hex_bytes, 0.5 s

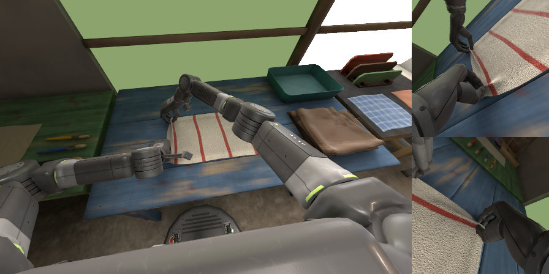R -163 540 460, -1 100 0, -99 -2 -11, 2, tips 17 44 119, 20 60 124, 4 61 123, -13 60 122, -27 62 109. L -147 533 255, 0 100 0, 14 0 -99, 0, tips 16 -46 121, 17 -61 125, 4 -55 124, -12 -53 122, -28 -55 109. Base. Head -8 52. Camera 1335, 1 83 56, 100 -1 0

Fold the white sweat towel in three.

8027DC7FF800800800FFF8017C482280180C8117FF7F38048007BF8017F97CB800800800800800800800FFF800800800800800800800800800800800800800800800800800800800800
